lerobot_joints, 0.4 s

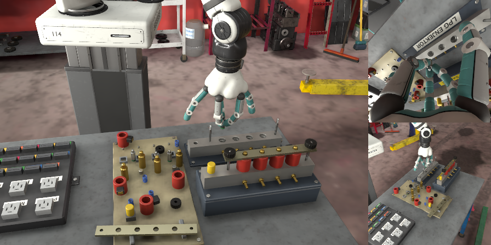R joints -57 36 108 0 35 42, 335 427 971, 0 0 -100, 97 25 0, 7, tips 0 -11 146, 89 -29 145, 7 10 146, -7 9 146, -90 -29 145. Torso joints 804. Camera 1068 368 1477, -81 -5 -58, -6 100 1
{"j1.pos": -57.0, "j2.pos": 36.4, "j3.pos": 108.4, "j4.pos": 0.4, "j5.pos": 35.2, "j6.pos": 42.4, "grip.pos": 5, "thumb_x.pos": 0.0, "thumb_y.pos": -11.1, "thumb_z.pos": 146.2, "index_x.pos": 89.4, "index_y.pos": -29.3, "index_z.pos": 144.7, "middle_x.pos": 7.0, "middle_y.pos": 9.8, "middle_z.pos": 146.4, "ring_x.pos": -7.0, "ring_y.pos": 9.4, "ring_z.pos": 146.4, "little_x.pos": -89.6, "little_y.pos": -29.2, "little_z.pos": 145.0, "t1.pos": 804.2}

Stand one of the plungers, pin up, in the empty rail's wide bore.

{"j1.pos": -57.0, "j2.pos": 40.1, "j3.pos": 107.8, "j4.pos": 0.7, "j5.pos": 31.8, "j6.pos": 42.0, "grip.pos": 0, "thumb_x.pos": 0.0, "thumb_y.pos": -2.8, "thumb_z.pos": 141.9, "index_x.pos": 89.1, "index_y.pos": -29.1, "index_z.pos": 144.8, "middle_x.pos": 2.5, "middle_y.pos": 3.4, "middle_z.pos": 142.7, "ring_x.pos": -2.4, "ring_y.pos": 4.1, "ring_z.pos": 142.6, "little_x.pos": -89.3, "little_y.pos": -29.3, "little_z.pos": 144.9, "t1.pos": 804.3}
